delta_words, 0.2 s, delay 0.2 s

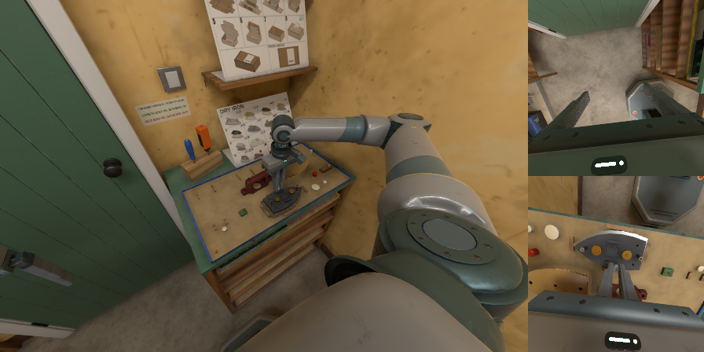R 58 532 481, 0 100 0, -83 0 -56, 13. L -533 478 89, 0 100 0, 83 0 56, 128. Base. Head -34 44. Camera 621, 0 70 71, 100 0 0

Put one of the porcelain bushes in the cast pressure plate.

R left 41 up 1 near 26 ccw 7 close 2 L right 0 tipaway 0 B500500500
